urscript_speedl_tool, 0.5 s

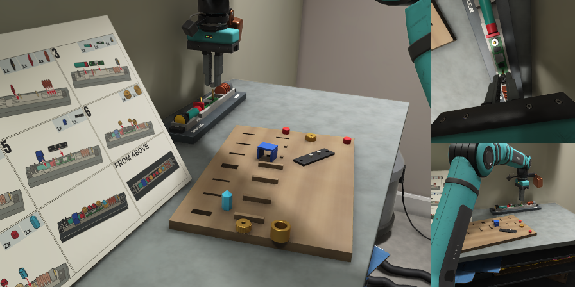R -5 278 1007, 0 100 0, -92 0 39, 13. Camera 358, 0 40 92, 100 -1 0

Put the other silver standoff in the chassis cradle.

speedl(in_tool([0.001, -0.001, 0.024, 0.00, 0.00, 0.00]), a=5)
rq_move(238)
